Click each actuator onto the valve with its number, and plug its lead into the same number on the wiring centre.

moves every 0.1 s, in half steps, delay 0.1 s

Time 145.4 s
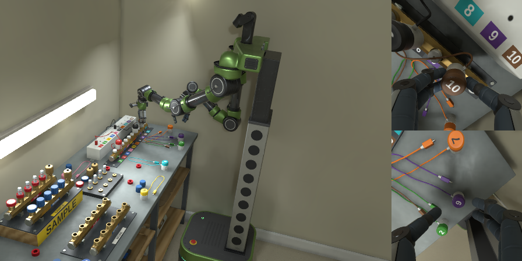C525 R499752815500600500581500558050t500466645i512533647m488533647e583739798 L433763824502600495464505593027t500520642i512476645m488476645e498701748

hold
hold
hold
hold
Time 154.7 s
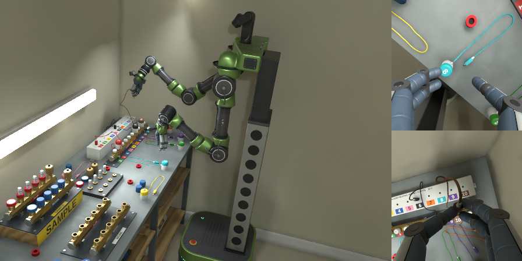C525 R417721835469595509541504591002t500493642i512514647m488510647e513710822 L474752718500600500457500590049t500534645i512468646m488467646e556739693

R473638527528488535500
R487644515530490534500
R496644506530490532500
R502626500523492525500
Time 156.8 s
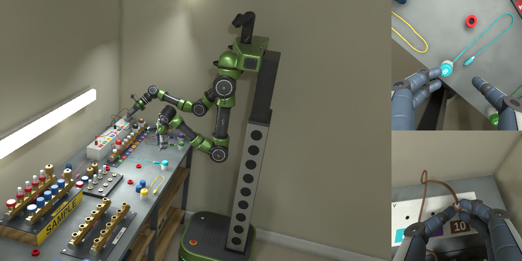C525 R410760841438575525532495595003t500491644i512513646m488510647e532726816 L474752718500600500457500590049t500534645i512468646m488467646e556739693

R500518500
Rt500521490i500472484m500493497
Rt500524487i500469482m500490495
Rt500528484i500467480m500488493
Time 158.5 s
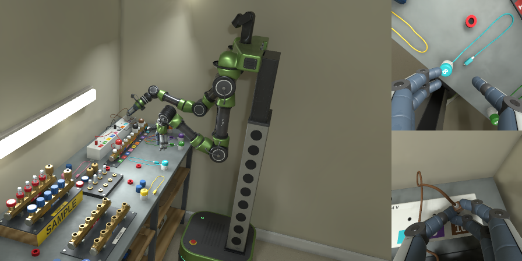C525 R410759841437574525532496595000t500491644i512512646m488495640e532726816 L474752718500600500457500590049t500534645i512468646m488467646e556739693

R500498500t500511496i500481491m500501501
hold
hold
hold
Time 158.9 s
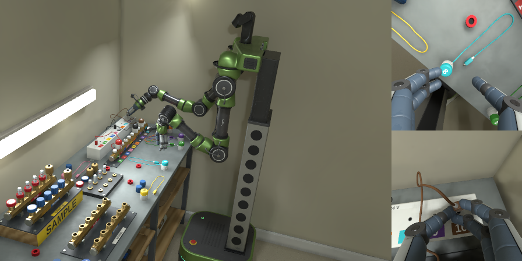C525 R410759841437574525532496595000t500490645i512512646m488497641e532726816 L474752718500600500457500590049t500534645i512468646m488467646e556739693

R504496500492502500500
R504496500486506501500
R502496502480510499500
R502496502476512499500
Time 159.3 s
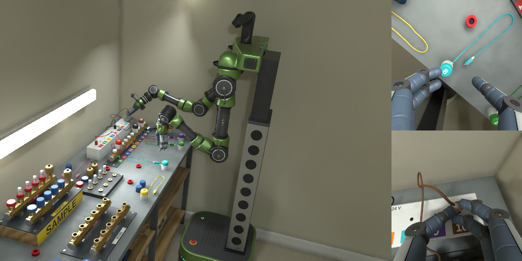C525 R410759841437575523534500594000t500490645i512512646m488497641e532726816 L474752718500600500457500590049t500534645i512468646m488467646e556739693

R502494502474512499500
R504494502472512501500
R504494502474512501500t500513494
R502496502478510501500
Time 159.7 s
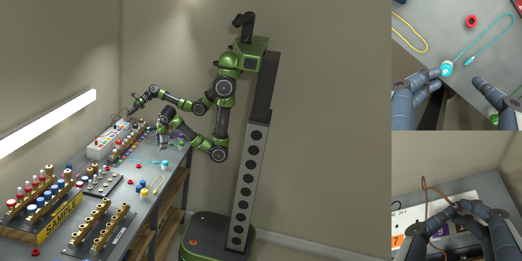C525 R410758841439578516540512591000t500490645i512512646m488497641e532725818 L474752718500600500457500590049t500534645i512468646m488467646e556739693

hold
R502498500492504500500
hold
hold
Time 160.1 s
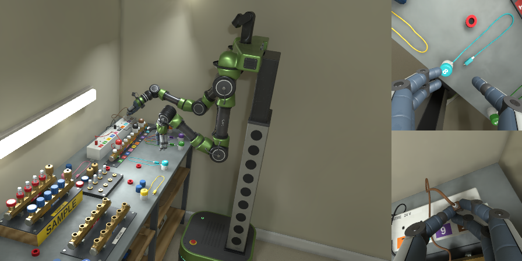C525 R410758841439579512543520588000t500490645i512512646m488497641e532725818 L474752718500600500457500590049t500534645i512468646m488467646e556739693

hold
R504506500
R504514500498500500500
R504520500
R502520498
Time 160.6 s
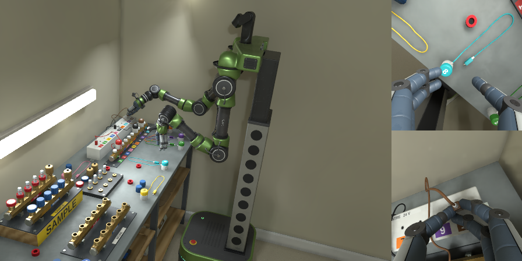C525 R410759841439579512543520588000t500490645i512512646m488497641e532725818 L474752718500600500457500590049t500534645i512468646m488467646e556739693

R502518498
R500516498
R500514498t500515493m500498499
Rt500519490i500478489m500495497
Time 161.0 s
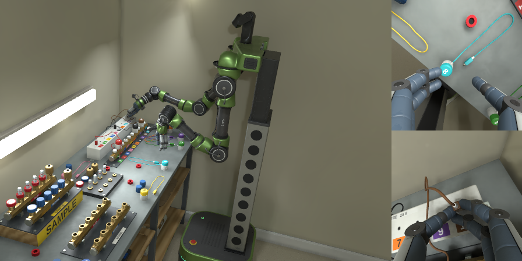C525 R410761841439578511543521588000t500490645i512512646m488497641e532725818 L474752718500600500457500590049t500534645i512468646m488467646e556739693

Rt500523487i500475487m500492495
R502510500t500526485i500472485m500490494
Rt500528482i500469483m500488492
Rt500531479i500467480m500486490
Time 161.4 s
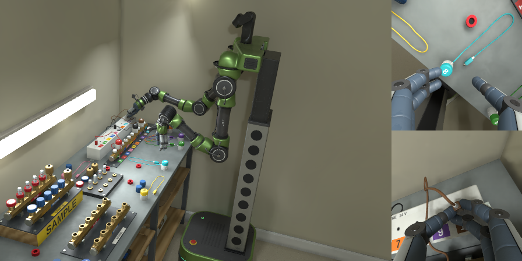C525 R410762841439578512543521588000t500491644i512512645m488496640e532725819 L474752718500600500457500590049t500534645i512468646m488467646e556739693

Rt500531480m500487491
R504512500i500466480
R504516500t500530481
R502520498
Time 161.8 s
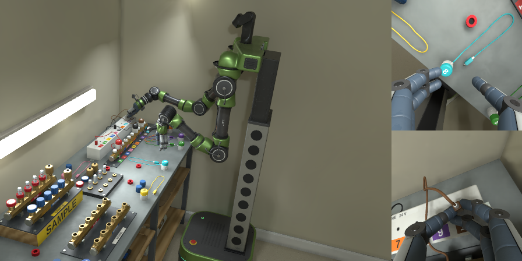C525 R410762841439578512543521588000t500492644i512512646m488495640e532725819 L474752718500600500457500590049t500534645i512468646m488467646e556739693

R502524498
hold
hold
hold
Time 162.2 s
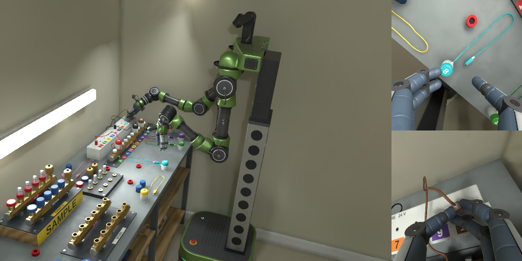C525 R410762841438578512543521588000t500492644i512512645m488495640e532725819 L474752717500600500457500590049t500534645i512468646m488467646e556739693

R504522498t500533476i500469484
R504524498
hold
Rt500530478i500466481
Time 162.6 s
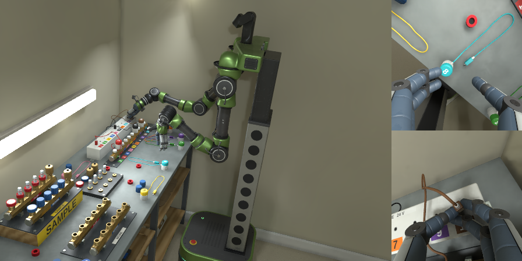C525 R410764841439578512543521588000t500494642i512514647m488495639e532725818 L474752718500600500457500590049t500534645i512468646m488467646e556739693

hold
hold
hold
hold
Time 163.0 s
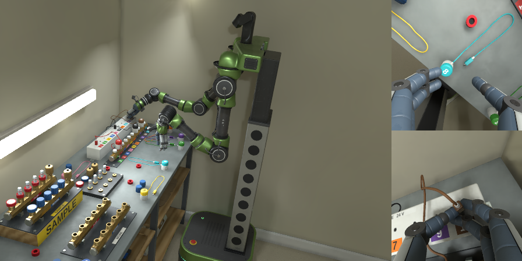C525 R410764841438578512543521588000t500495642i512514647m488495639e532725818 L474752717500600500457500590049t500534645i512468646m488467646e556739693

hold
R502506500t500523486i500473487m500490494
R502500500500500500500t500508496i500490497m500497498
R502498500t500499500i500501500m500501500
Rt500498500i500502500m500502500
R502498502t500498500i500503500m500503501
Rt500497500i500503500m500504501
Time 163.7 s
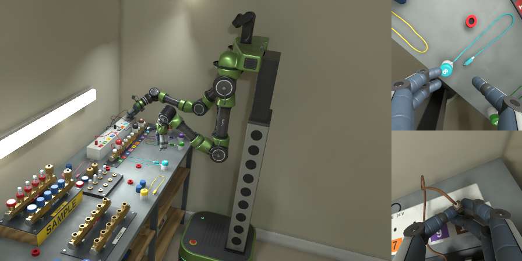C525 R410764841439578512543521588000t500492643i512516647m488496639e532726818 L474752718500600500457500590049t500534645i512468646m488467646e556739693

R504496504t500493501i500505499m500515504
R504494504t500492502i500503499m500518506
Rt500492502i500501499m500518506
R502494504i500499500m500516505
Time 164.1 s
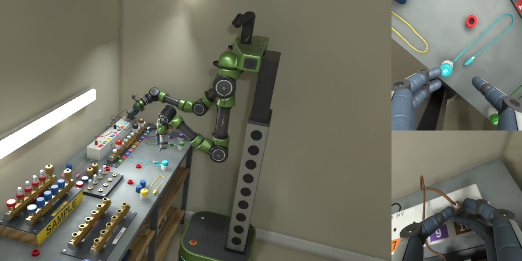C525 R410763841439578512543521588009t500486643i512520647m488504641e532726818 L474752718500600500457500590049t500534645i512468646m488467646e556739693

Rt500497501m500508502
Rt500498501m500507502
Rm500506502
Rm500506502
Rm500506502
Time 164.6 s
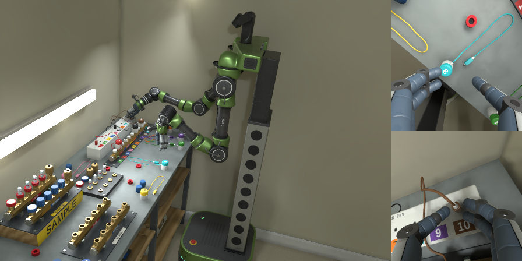C525 R410763842439578512543521588020t500480645i512519647m488517646e532726819 L474752718500600500457500590049t500534645i512468646m488467646e556739693

Rm500507502
R504496500m500507503
R510476497
R518454497
R524430495m500502501
R530414492t500496500i500504500m500501499
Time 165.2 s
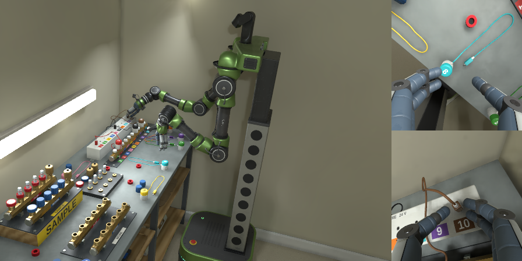C525 R411760842439578512543521588024t500480645i512519647m488523648e533726818 L474752718500600500457500590049t500534645i512468646m488467646e556739693

R538402490498504496500t500487500i500512500m500508498
R544396490494512492500t500486500i500514500m500510498
R561404483489520489500
R581422474487528483500i500505500
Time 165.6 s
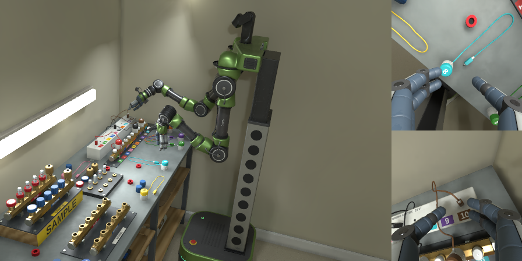C525 R416746841440579512545521587040t500471646i512528647m488528647e535727818 L474752718500600500457500590049t500534645i512468646m488467646e556739693

R606452464485534479500
R622480456483538477500
R634510453481538477500
R636530451481538477500
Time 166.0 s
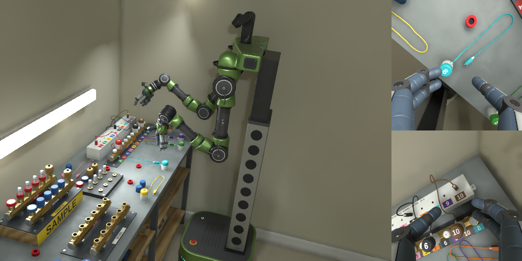C525 R430737836450585515560522577050t500466646i512533647m488533646e542731814 L474752718500600500457500590049t500534645i512468646m488467646e556739693

R636544451481538477500
R634552451481538477500
R632558451483538477500
R630560451483538477500
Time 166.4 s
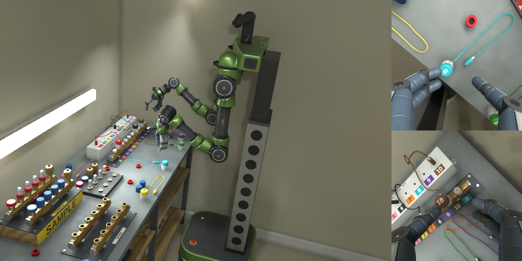C525 R451743829464592515577521561050t500466646i512533647m488533646e557737807 L474752718500600500457500590049t500534645i512468646m488467646e556739693

R630562451483538475500
R630562453481538475500
R630562453481538477500
R630560453483538477500
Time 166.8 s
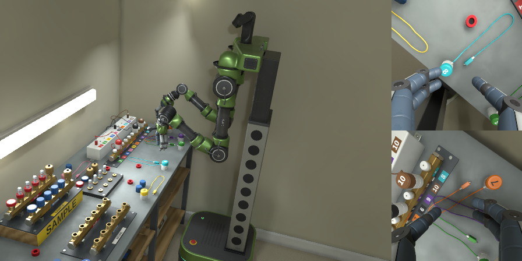C525 R471753822479597512590515542050t500466646i512533647m488533646e574739801 L474752718500600500457500590049t500534645i512468646m488467646e556739693

R630558453483538477500
R628552453483536477500
R612540460485532481500
R591528469487526485500
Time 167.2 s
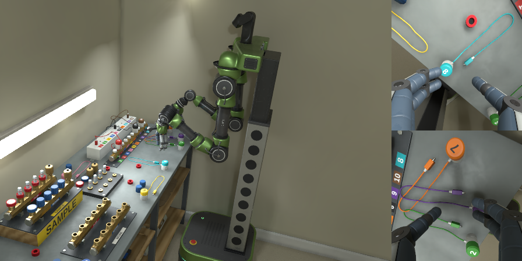C525 R491762814492600505597506522050t500466646i512533647m488533646e592738797 L474752718500600500457500590049t500534645i512468646m488467646e556739693

R559518479
R531508488496508494500
R514504495
hold
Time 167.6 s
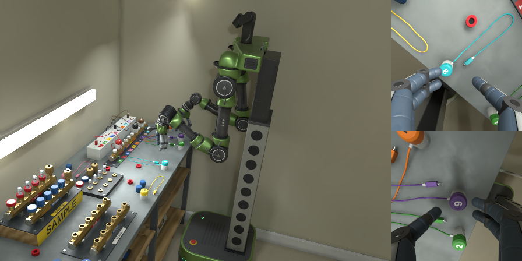C525 R503766810499600500599501511050t500466646i512533647m488533646e602736795 L474752718500600500457500590049t500534645i512468646m488467646e555739693

hold
hold
R500516500
R500532500500500498500
R500546498
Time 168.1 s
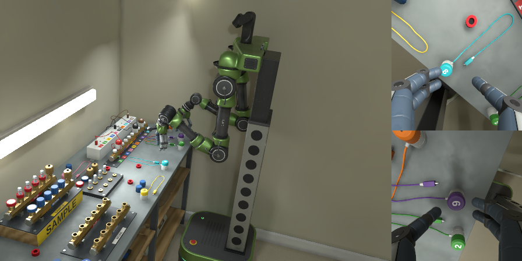C525 R503766810500600500599500510050t500466646i512533647m488533646e602736795 L474752718500600500457500590049t500534645i512468646m488467646e556739693

R500548498
R502546498
R502538500
R504528500
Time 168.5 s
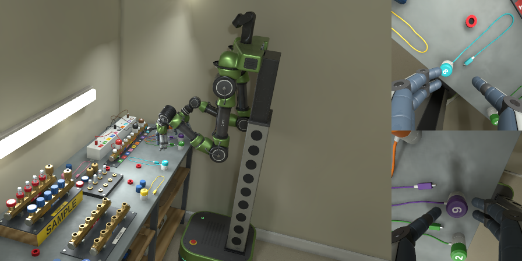C525 R503773810501600500599499510050t500466646i512533647m488533646e603736795 L474752718500600500457500590049t500534645i512468646m488467646e556739693

hold
R502506500
Rt500504500i500496500m500496500
Rt500512500i500488500m500488500
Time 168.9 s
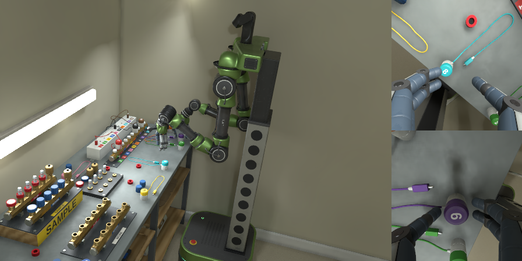C525 R503777810501600500599499510050t500466646i512533647m488533646e604736795 L474752718500600500457500590049t500534645i512468646m488467646e556739693

Rt500512500i500488500
Rt500508500i500493500m500493500
Rt500510497i500492498m500493498
Rt500524489i500481493m500482493
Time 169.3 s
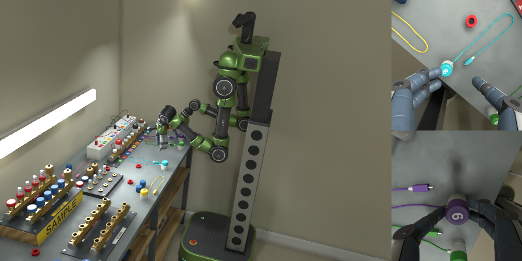C525 R503777810501600500599499510032t500475646i512524647m488524647e604736795 L474752718500600500457500590049t500534645i512468646m488467646e556739693

Rt500536480i500471487m500471488
Ri500471487
Rt500535481i500468486m500469487
Rt500535481i500467485m500468486
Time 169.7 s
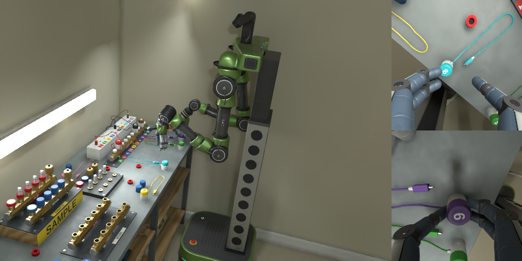C525 R503777810501600500599499510028t500479644i512523647m488524646e604736795 L474752718500600500457500590049t500534645i512468646m488467646e556739693

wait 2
R502472500
R500444500500500502500
R490412501502496508500
R476392503503490514500
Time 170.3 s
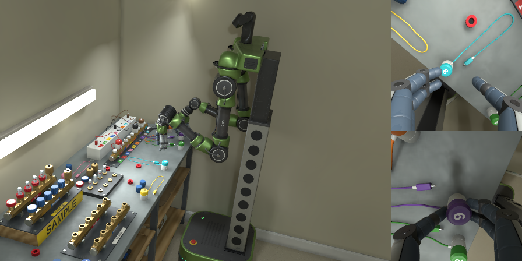C525 R503773810500600500599500510027t500479644i512523647m488524646e603736795 L474752718500600500457500590049t500534645i512468646m488467646e556739693

R450382507505486518500
R426382510507484522500
R412384509507482522500
R408384509507482524500
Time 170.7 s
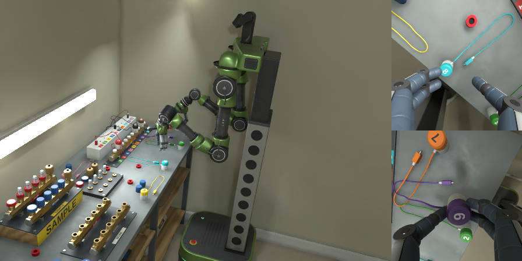C525 R495755811491600502598509517027t500479644i512523647m488524646e596738797 L474752718500600500457500590049t500534645i512468646m488467646e556739693

R408382507509482524500
R410380507509482524500
R410376505511480525500
R412374503511480525500
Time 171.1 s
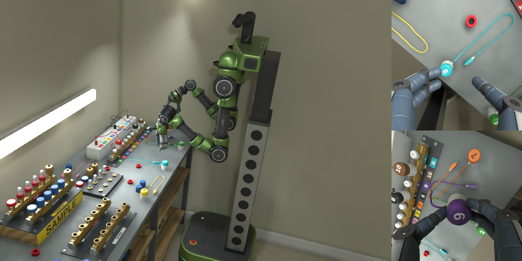C525 R480737812478597505594520527027t500479644i512523647m488524646e578739800 L474752718500600500457500590049t500534645i512468646m488467646e556739693

R414372503513480527500
R416370500513480527500
R422368500515480527500
R428364498517480527500
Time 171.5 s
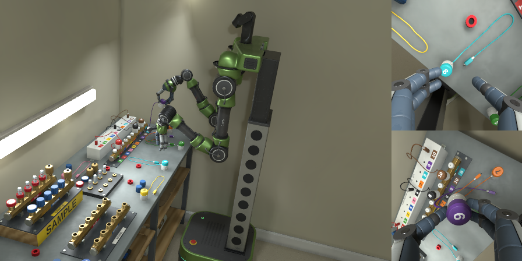C525 R466718813464593509587530539027t500479644i512523647m488524646e559737804 L474752718500600500457500590049t500534645i512468646m488467646e556739693

R442366497517480527500
R454368496517480525500
R466366496519480527500
R474364493519482527500t500534482i500466484
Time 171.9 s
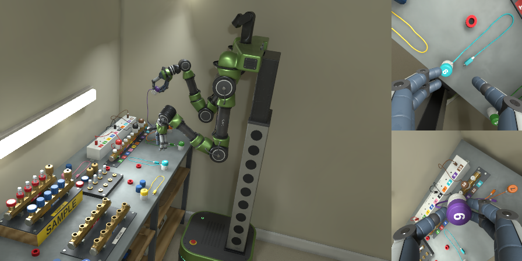C525 R456698812451586512578537551027t500479644i512523647m488524646e541732807 L474752718500600500457500590049t500534645i512468646m488467646e556739693

R478378495517484525500
R478402497515488519500
R484438499
R492466498506496508500
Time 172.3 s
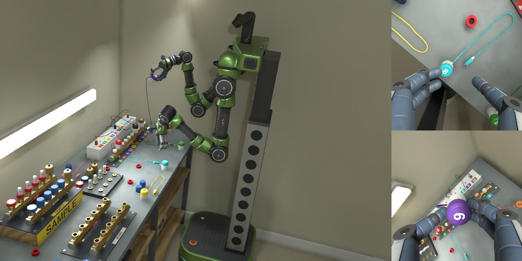C525 R452680812439578515568541560027t500479644i512523647m488523646e528725809 L474752718500600500457500590049t500534645i512468646m488467646e556739693

R498484498502498504500
hold
hold
hold
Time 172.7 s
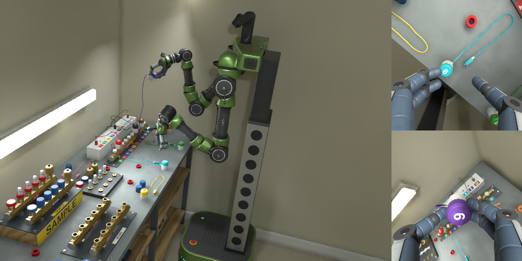C525 R451677812438576516567541562027t500479644i512523647m488523646e525723809 L474752718500600500457500590049t500534645i512468646m488467646e556739693

hold
hold
hold
hold
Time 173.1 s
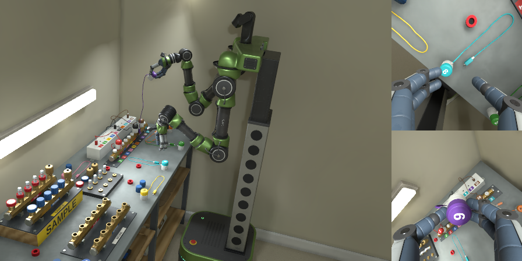C525 R451677812438576516567542562027t500479644i512523647m488523646e525723809 L474752718500600500457500590049t500534645i512468646m488467646e556739693

hold
hold
hold
hold
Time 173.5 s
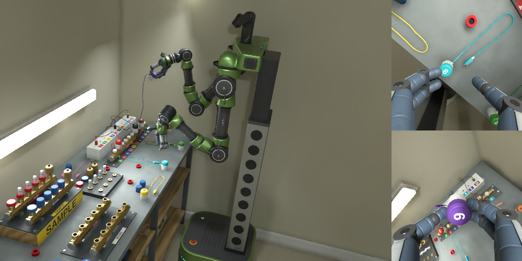C525 R451677812438576516567542562027t500479644i512523647m488523646e525723809 L474752718500600500457500590049t500534645i512468646m488467646e556739693

hold
hold
hold
hold
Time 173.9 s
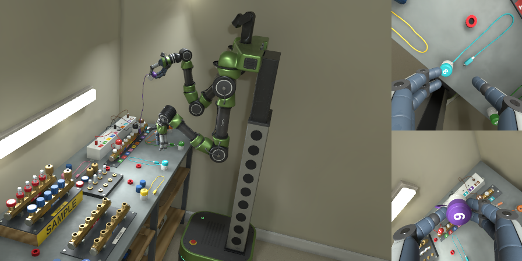C525 R451677812438576516567542562027t500479644i512523647m488523646e525723809 L474752718500600500457500590049t500534645i512468646m488467646e556739693

hold
R513498489502506496500t500533483i500466483m500468485
R523498477504514494500
R536498460507524490500
R543496450509532487500
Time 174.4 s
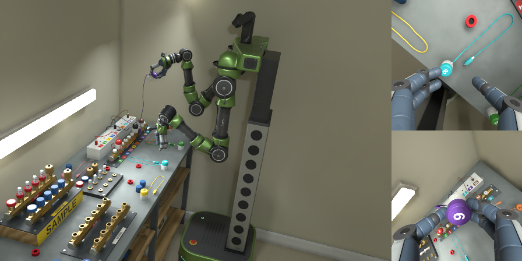C525 R452677811439577518569540561027t500479644i512523646m488523646e525723808 L474752718500600500457500590049t500534645i512468646m488467646e556739693

R551494441511536485500
R555492437513538485500
R557494437515540487500
R557494437517540489500
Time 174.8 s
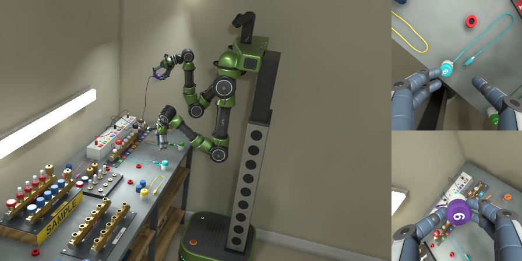C525 R459676803449580532581532550027t500479644i512523646m488523646e522721796 L474752718500600500457500590049t500534645i512468646m488467646e556739693

R557494439518540493500
R557496441520538493500
R555498443520538497500
R553500445522538499500
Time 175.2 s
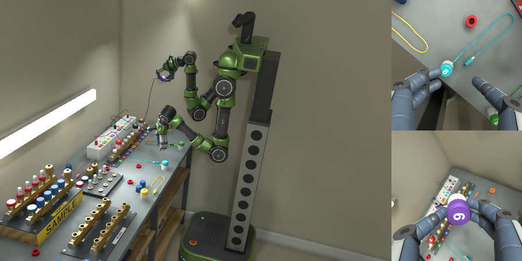C525 R467676794461578549591524534027t500478644i512523646m488523646e524720780 L474752718500600500457500590049t500534645i512468646m488467646e556739693

R551504447522536501500
R549508449522534503500
R546510454522532505500
R544512458520532507500
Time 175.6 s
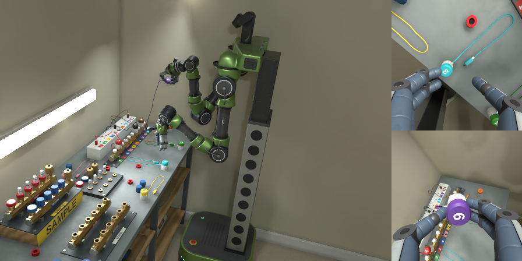C525 R475676786472572563596521519027t500478644i512523646m488523646e531721769 L474752717500600500457500590049t500534645i512468646m488467646e556739693

R542514458521530511500
R540512460521528511500
R536510464519524511500
R530510470515520511500
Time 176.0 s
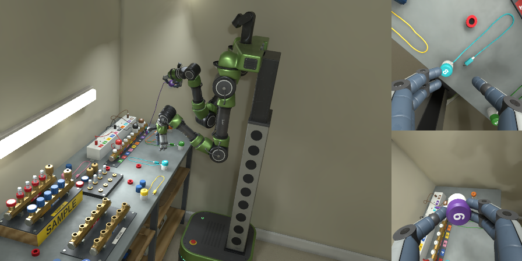C525 R481678779480563575597524506027t500478644i512523646m488523646e539724765 L474752717500600500457500590049t500534645i512468646m488467646e556739693

R521528481508514508500
R514548491
R504566502502498496500
R497572512501490490500
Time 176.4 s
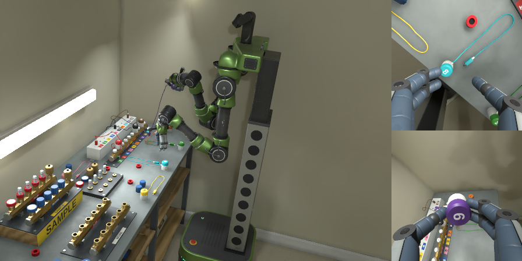C525 R485682775484558580596528499027t500478644i512523646m488523646e544726765 L474752717500600500457500590049t500534645i512468646m488467646e556739693

R484572531499484484500
R470568548495480478500
R455564562491476474500
R444562571487476473500
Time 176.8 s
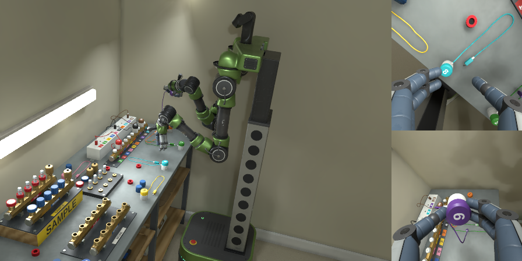C525 R483693779483559579598521505027t500478644i512523646m488523646e549731773 L474752717500600500457500590049t500534645i512468646m488467646e556739693

R434562576480478471500
R428564574474480471500
R423570568471482474500
R421574562467484476500
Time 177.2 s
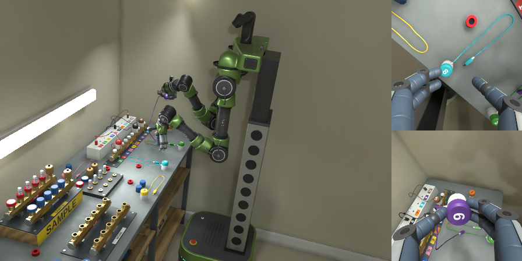C525 R473703789485568572599507515027t500478644i512523646m488523646e547732781 L474752718500600500457500590049t500534645i512468646m488467646e556739693

R421580556463488478500
R421586552461492478500
R420592546459496480500
R420598542457498482500
